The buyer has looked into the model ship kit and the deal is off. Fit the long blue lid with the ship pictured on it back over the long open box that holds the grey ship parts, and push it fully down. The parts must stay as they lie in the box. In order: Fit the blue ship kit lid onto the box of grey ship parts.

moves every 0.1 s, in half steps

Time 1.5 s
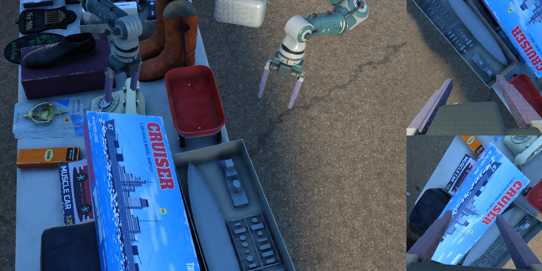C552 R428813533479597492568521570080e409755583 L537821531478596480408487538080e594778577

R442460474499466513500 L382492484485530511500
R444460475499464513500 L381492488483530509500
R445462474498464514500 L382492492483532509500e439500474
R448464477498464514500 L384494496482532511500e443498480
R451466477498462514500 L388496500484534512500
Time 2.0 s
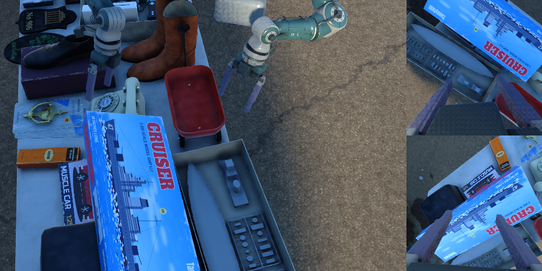C552 R414803527472594483540528587080e408743587 L507819529464590475424487563080e578779569

R452466478498462514500 L394498503484534512500
R458470478498462514500e501478514 L403500505485534511500
R460470479499462516500e498492517 L407502509483534509500
R465474482499462516500e497500519 L417502510482532511500
R470476486499464516500e497498519 L424504514482532511500
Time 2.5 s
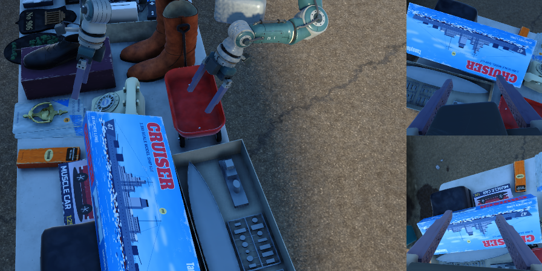C552 R404796522467590472506531595080e408737591 L483819531449582476447492584080e565780568

R475480485498464514500e497498519 L434508515484532512500
R480484487498464514500e497498521 L443512515485534511500
R485488489499464513500e498496520 L454514515485532511500
R490492493499466513500e499494518 L464512513486528509500
R494494495499474510500e499498513 L476512511488522508500
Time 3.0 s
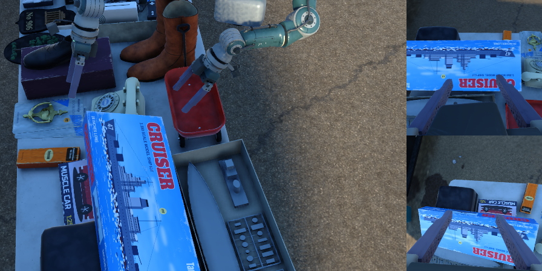C552 R399793519467586461473531591080e407736596 L471822535436575481472500596080e559781569

R497498497499480507500e499500513 L486510509490518505500
R500498497499488504500 L493506505494512503500
R500500500
L500500500
hold
hold
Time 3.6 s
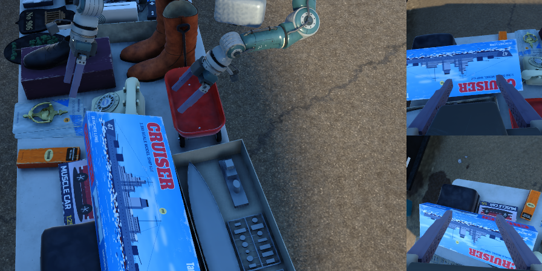C552 R399792519468585458466531589080e407736598 L469824536433573483478503598080e559782570

hold
R500504500 L500504500
R500512500e499516499 L500512500e500512500
R500522500e499526499 L500522500e500522500
R501530499e500534500 L500530500e500532500
R500538500e501538499 L500538500e500538500
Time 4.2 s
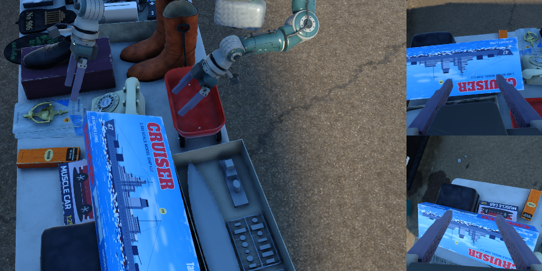C552 R399796519468585458466531589080e407740598 L469828536433573483478503598080e559786570

R500546500e500544500 L500546500e500544500
R500552500e500546500 L500552500e499548501
R500556500e500546497 L500556500e500550503
R500550500e500546500 L500550500e499548501
R500548500e500546500 L500548500e500546500
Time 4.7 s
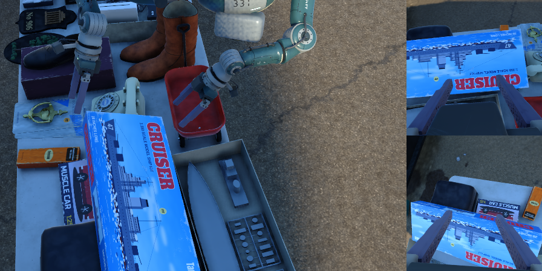C552 R399810519468585458466531589080e407752598 L469841536434573483478503598080e559798571

R500544500e500546500 L500544500e500544500
R500542500e500544500 L500542500e500544500
R500542500e500544500 L500542500e500544500
R500544500e500544500 L500546500e500544500
R500544500e500544500 L500544500e500544500
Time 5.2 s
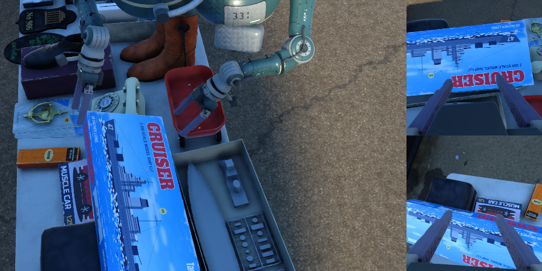C552 R399821519468585458466530589080e407763598 L469852536433573483478503598080e559810571

R500542500e500544500 L500542500e501544499
R500544500e500546500 L500544500e501544499
R499548501e500546500 L500548500e500546500
R500546500e500544500 L500546500e500546500
R500546500e500546500 L500546500e500546500
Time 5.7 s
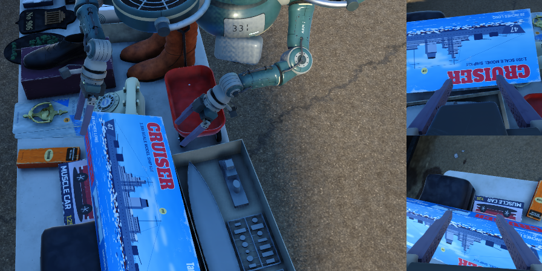C552 R399832519468585458466530589080e407775598 L469864536433573483478503598080e559821570

R500546500e500546500 L500546500e500546500
R500544500e500546500 L500544500e500544500
R500544500e500544500 L500544500e500546500
R500544500e500546500 L500544500e500546500
R500544500e500546500 L500544500e500546500
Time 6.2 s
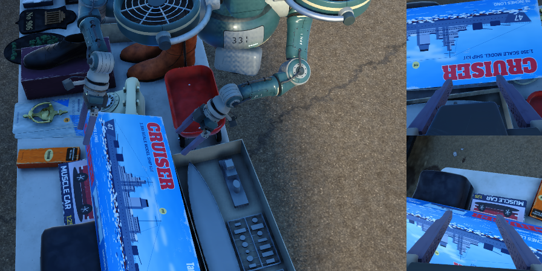C552 R399844519468585458466531589080e407787598 L469875536433573483478503598080e559833570

R500548500e500546500 L500548500e500546500
R500546500e500546500 L500544500e500544500
R500544500e500544500 L500544500e500544500
R500542500e500544500 L500542500e500544500
R500544500e500544500 L500544500e500544500
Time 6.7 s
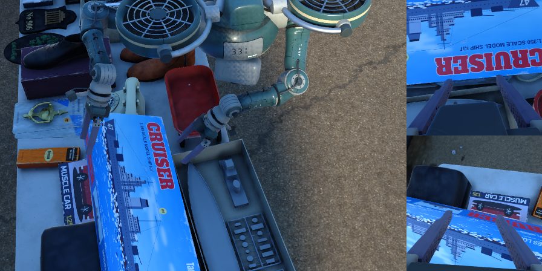C552 R399855519468585458466531589080e407798598 L469887536433573483478503598080e559844570

R500544500e500544500 L500544500e500544500
R500542500e500544500 L500544500e500544500
R500538500e500544500 L500540500e501542499
R500532500e500544500 L500532500e501540496
R500522500e500532500 L500522500e501528496
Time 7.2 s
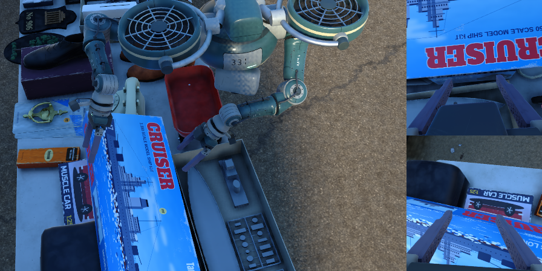C552 R399866519468585458466530589080e407809598 L469897536433573483478503598080e559855570

R500514500e500516500 L500512500e500516500
L500506500e499506501
Le500502500
hold
hold
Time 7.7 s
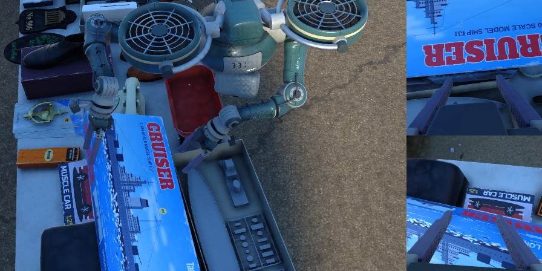C552 R399867519468585458466531589080e407812598 L469899536433573483478503598080e559857570

hold
R494516500 L494514497
R490534499 L487526496
R484552496 L481538497
R484560494 L480538495
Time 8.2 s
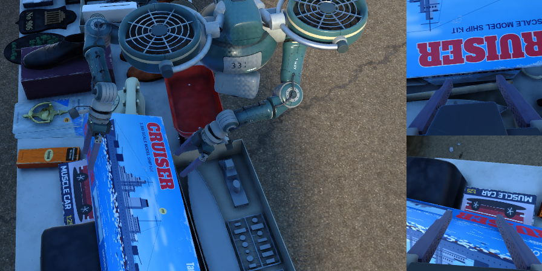C552 R397875518468585459466530589080e407812597 L467904535433573483478503598080e556858571

R490554496 L480532495
R499538499 L481518494
R507520501 L484506496
R511510502 L484498496
R516506504 L484494496
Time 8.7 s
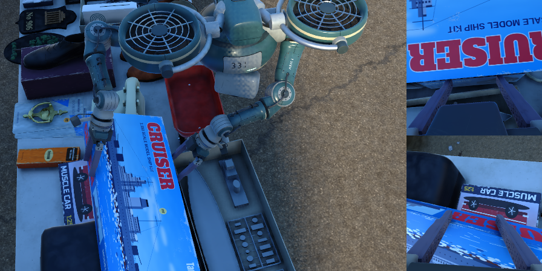C552 R397881518467585458466530589080e407814595 L463907534434573483478503598080e550858572

R517506505 L484490496
R523502505501498501500
R527494506502498504500
R536484508499498510500 L487488502
R543474510498498514500 L489488503
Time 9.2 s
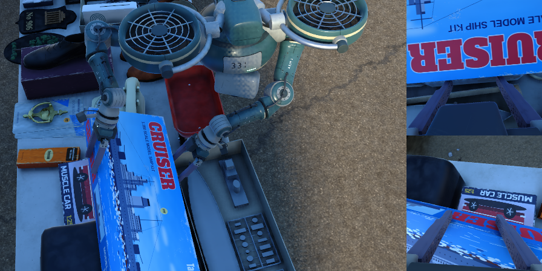C552 R400877519460582458464528589080e407814595 L464908534436575483478503598080e549857572

R551466512494498519500 L492490503
R559458513492498523500 L493490505
R563458514493496526500 L493490505
R564460513494496524500 L493488505
R564466513492496523500 L492488503
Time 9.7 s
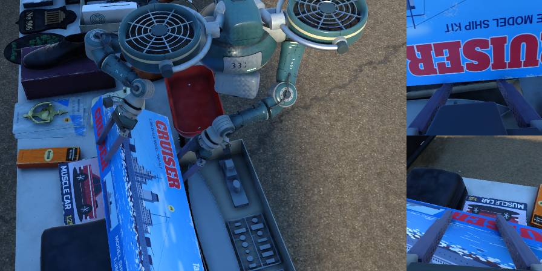C552 R411865522442568455459523588080e407818590 L466910535437576483478503597080e552859572

R559472513492496520500 L493488502
R546484509493496513500
R530496506496496504500 L486484501
R521504503497496500500
R523506502497496500500e504506487 L484482499
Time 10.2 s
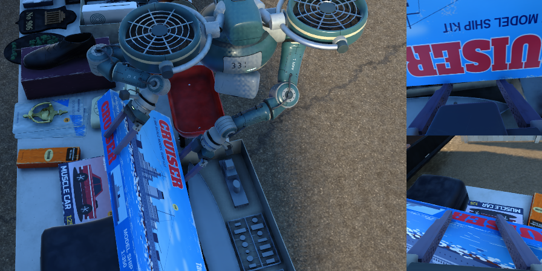C552 R417860524435560454457521588080e409826582 L468911535436575483478503597080e554860573

R524506500499496501500e505498486 L486482501e497496497
R523506502499496501500e505488486 Le499498499
R517506502497496500500e502488491
R514508502 L483480501
hold
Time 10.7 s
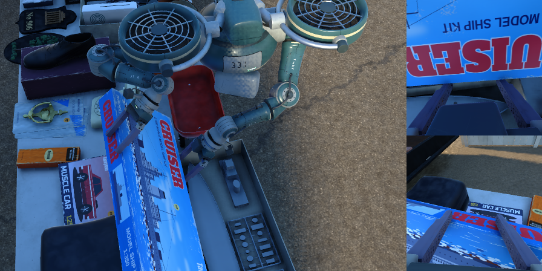C552 R418859524434558453456520588080e410825580 L468911535436575483478503597080e554860573

hold
hold
R513500501e501492499 L483470501e497488497
R513484501e501476499 L483454501e497472497
R511466500e501462499 L482436499e497456497
R508454500e501454499 L482424499e498450496
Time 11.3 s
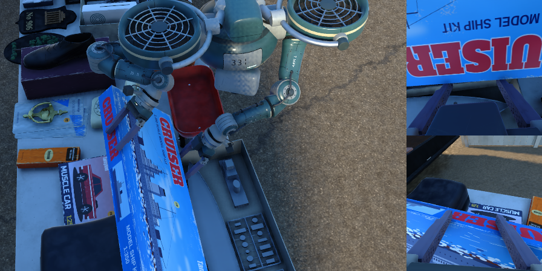C552 R419854524434558453456520587080e410820579 L468907535436575483477503597080e554856573

R508458500e501456499 L483426501e498452496
R510464501e501460499 L483432501e497454497
R510468501e501460499 L483436501e496454499
R511474500e501460499 L483442501e494456500
R511486500e501468499 L483456501e493464502
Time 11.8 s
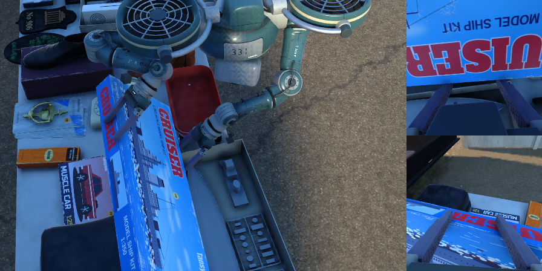C552 R419842524434558453456521587080e410809580 L468895535436575483478503597080e555844572

hold
hold
hold
L480478501
hold
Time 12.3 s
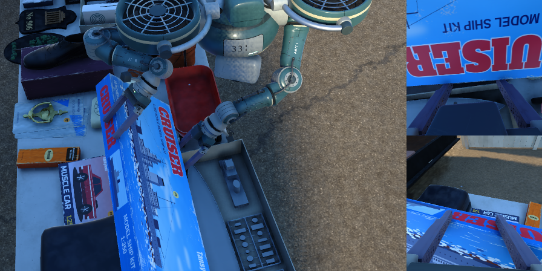C552 R419841524434558453456521587080e410807580 L468894535436575483478503597080e554842573

R511510500 L483478501
R516512501501496496500 L493476505499502504500
R523516502501496493500 L505476507499502501500
R531522502502496489500 L520474508500502497500
R540528498502496483500 L533472506501502493500
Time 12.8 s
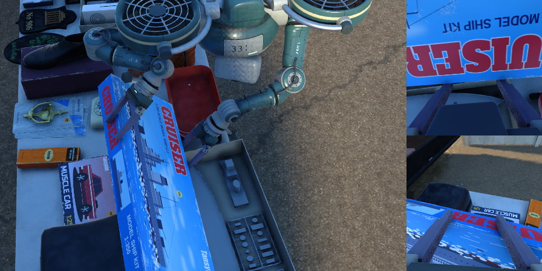C552 R421843524436561453456521587080e411807579 L472893536439577483477503597080e558842572

R546534494503496479500 L545470501501502487500
R552540491505494474500 L552470499504500484500
R555544485506494473500 L556470495504500484500
R556544484505494474500 L556470492504500484500
R559546481505496474500 L555472488502502483500
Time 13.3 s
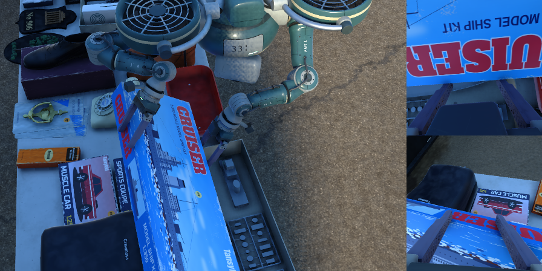C552 R430851521449573455459526588080e412809575 L489891535454587485476504597080e567838569

R560548479505494474500 L553474486502500483500
R563550476504494472500 L550476484502500483500
R564552475504494472500 L552478482502500483500
R567554475503496473500 L552480479504500484500
R568556476503496473500 L550484478505500483500
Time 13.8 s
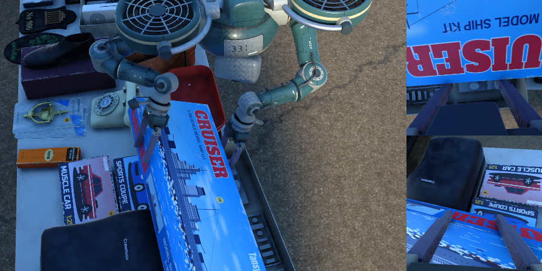C552 R442862514465583457463530588080e416812570 L507889531472595488475504597080e572833566

R571560476503494473500 L549488480503500481500
R571562476504494472500 L546492480502500483500
R574564476503494473500 L546496480502500483500
R574564479503496473500 L543500480502500483500
R571564481503496476500 L539506481504500484500
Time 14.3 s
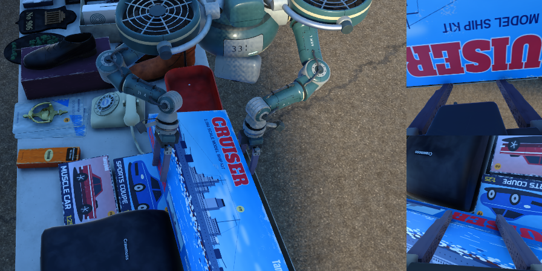C552 R455877507483590460468533589080e421818564 L524890526492599492475505597080e573828565

R570566483503496476500e527526479 L535510483502500486500
R569568487503496476500e528528482 L532516486501500487500
R566568490502496477500e526530486 L526520489500500489500
R559562495501496482500 L518524492501500490500
R548552498501496484500 L508524494500500494500
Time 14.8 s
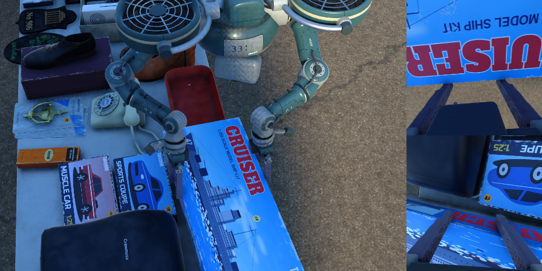C552 R466894503497593463471535589080e426825561 L536895524507600496474506596080e572828564

R540538501501498487500 L498518496500502497500
R533524503500498489500 L491512498
R527510503 L487504496
hold
R523498502
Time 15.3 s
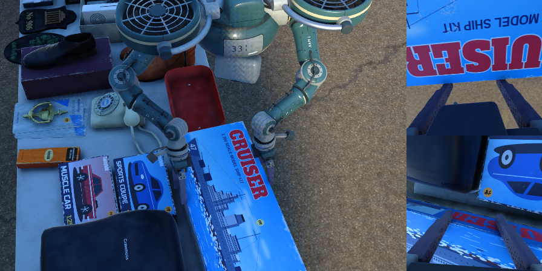C552 R469900503502593463473536589080e428828560 L539899523510599496475506597080e571829565

hold
hold
R523502502 L480498498499500504500
R521512501500496494500 L480504498500500503500
R523516502501496493500 L480506498501500501500
R523516502 L480506498
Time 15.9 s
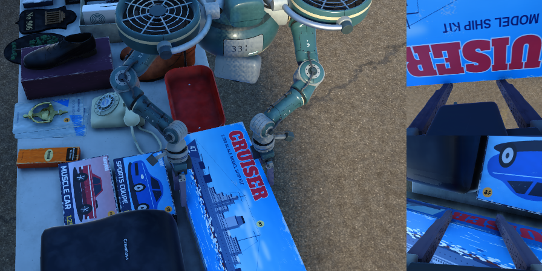C552 R469903503503593465473535590080e429828560 L539900524512599498474505596080e569830565

R523512502 L480506498500500503500
R523512502498496493500 L480508498
R524510500 L480508495
R524508500498498493500 L484506494499502504500
R525506499 L486504492
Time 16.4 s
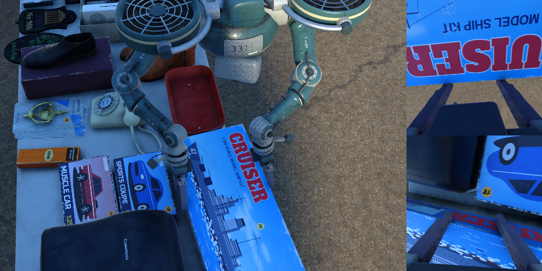C552 R469907503504594465473535590080e430830560 L539903523513599498474505597080e567831565

R525504499498498496500 L484506494499502507500
R524502498499496499500 L483510492498500509500
R524502498 L483510492498500509500
R523504499499498499500 L481508494
R521504501 L480508495499502507500
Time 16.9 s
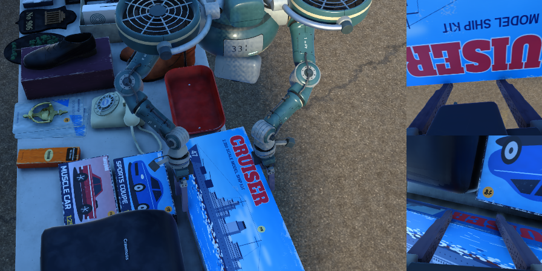C552 R470908502502594465473534590080e432831559 L540906522511599498474505596080e567832565

R523506502500498497500 L480508495
R521506501501496496500 L480506495502500507500
R523506502501496496500 L481504497
R523506502501498496500 L480504498
R523504502500498497500 L481502497
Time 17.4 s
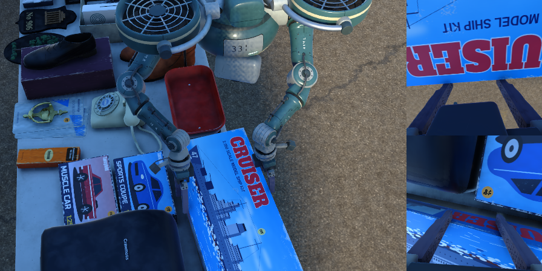C552 R470910502501594467472532590080e434832559 L540908522510599500474503597080e565832566

L479500497
hold
hold
hold
R521502503e503506497 L480502495e496500496
R521516503e503518497 L480516495e496514496
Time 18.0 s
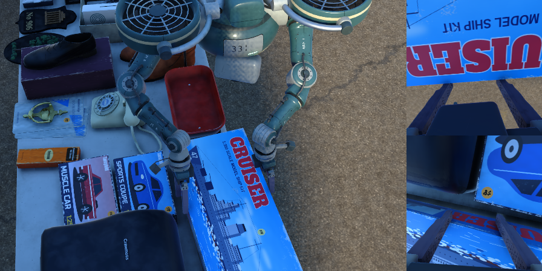C552 R470911502501594467472532590080e434832558 L540909522510599500474503596080e564833566

R523534502e504536498 L480532495e494532497
R523546502e506548500 L481544497e492544500
R521548503e506550500 L481548497e490546502
R521544503e504546498 L480542495e492542500
R520530502e500538497 L479530497e500536497
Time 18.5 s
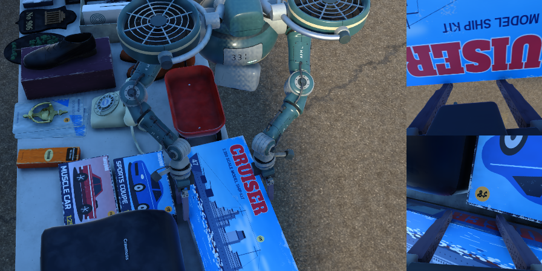C552 R470922502501594467472532590080e434843558 L540921522510599500474502597080e563843566

R521514501e499524499 L480512495e503522497
hold
hold
hold
R507502501500498497500 L493502499500500503500
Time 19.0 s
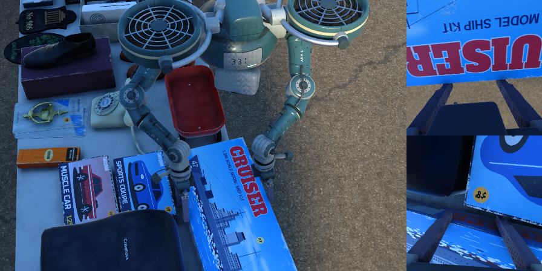C552 R470924502501594467472532590080e434845558 L540922522510599500474503597080e565845565

R496502499500500500500 L504500501500500500500
R491498498 L510496504
R493488499 L514488505
R499464499 L509466502
R499442499 L507442501
